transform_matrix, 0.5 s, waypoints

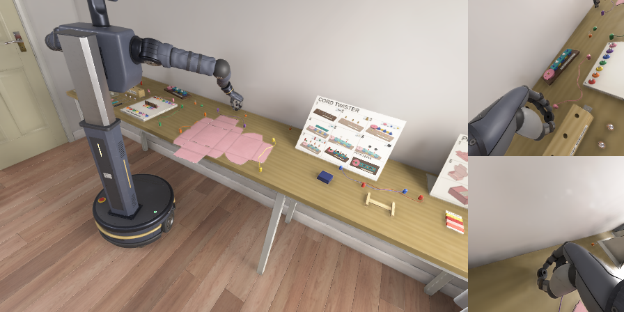R 483 -586 29, 6 -1 -100, 34 -94 3, 10, tips 15 30 124, 15 65 125, 6 43 68, -10 41 61, -22 40 55. L 520 170 133, 1 0 -100, -70 71 -1, 19, tips 15 -30 125, 24 -63 125, 6 -64 126, -9 -41 62, -21 -39 57. Base. Camera -1022 -819 723, 80 12 -59, 20 -98 8
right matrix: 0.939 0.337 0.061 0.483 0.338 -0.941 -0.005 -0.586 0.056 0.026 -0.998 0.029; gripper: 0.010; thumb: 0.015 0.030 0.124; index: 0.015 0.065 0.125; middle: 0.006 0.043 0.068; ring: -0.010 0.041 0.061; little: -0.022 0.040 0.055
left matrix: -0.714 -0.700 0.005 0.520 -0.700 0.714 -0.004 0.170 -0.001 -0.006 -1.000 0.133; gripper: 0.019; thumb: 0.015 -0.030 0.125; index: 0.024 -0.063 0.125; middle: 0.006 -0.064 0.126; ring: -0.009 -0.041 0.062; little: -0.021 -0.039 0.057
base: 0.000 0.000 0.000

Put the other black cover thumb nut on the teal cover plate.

right matrix: 0.940 0.335 0.062 0.476 0.336 -0.942 -0.004 -0.577 0.057 0.025 -0.998 0.035; gripper: 0.000; thumb: 0.015 0.033 0.123; index: 0.015 0.060 0.124; middle: 0.006 0.043 0.069; little: -0.021 0.040 0.055
left matrix: -0.714 -0.700 0.006 0.520 -0.700 0.714 -0.004 0.170 -0.001 -0.007 -1.000 0.133; gripper: 0.004; thumb: 0.015 -0.033 0.124; index: 0.023 -0.062 0.124; middle: 0.006 -0.062 0.125; ring: -0.010 -0.041 0.062; little: -0.021 -0.039 0.056
